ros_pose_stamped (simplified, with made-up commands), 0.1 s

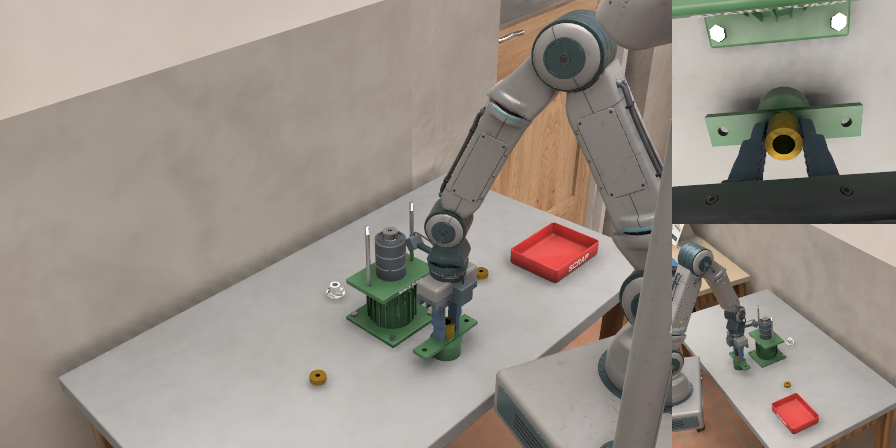R 336 221 835, 0 0 -100, 39 -92 -1, 30. Camera -646 733 1719, 82 -26 -51, -34 -94 -6
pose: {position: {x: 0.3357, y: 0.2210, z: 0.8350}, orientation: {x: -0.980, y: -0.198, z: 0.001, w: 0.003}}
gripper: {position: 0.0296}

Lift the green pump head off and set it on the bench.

pose: {position: {x: 0.3358, y: 0.2212, z: 0.8359}, orientation: {x: -0.980, y: -0.198, z: 0.001, w: 0.003}}
gripper: {position: 0.0476}
